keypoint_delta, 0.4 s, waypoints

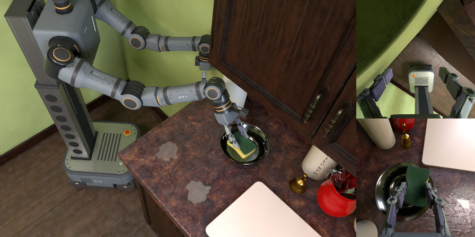R 225 1067 669, 45 79 -41, -67 -1 -74, 45. L 121 1247 1142, 0 100 0, -8 0 -100, 106. Camera 2110, 0 81 58, 100 1 0

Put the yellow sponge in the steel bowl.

R520579524502499504512500507 L500500500500500500500500500
